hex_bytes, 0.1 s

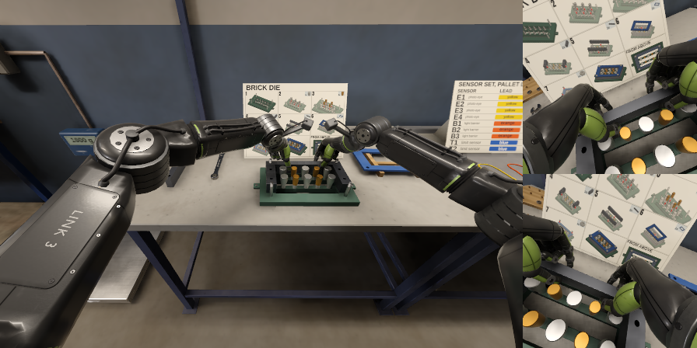R 201 387 543, -35 94 0, 0 0 100, 15, tips 16 26 124, 15 69 125, 7 44 72, -10 40 64, -21 39 57. L 96 387 544, 33 94 0, 0 0 -100, 14, tips 16 -27 124, 15 -69 126, 7 -43 73, -10 -41 64, -22 -40 58. Base. Camera 442, 0 62 78, 100 0 0

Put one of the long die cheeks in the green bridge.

8117FF7D2800800800D608008008008008008008008008008008008007FF80580D80E8007DC800800800CFF800800800800800800800800800800800800800800800800800800
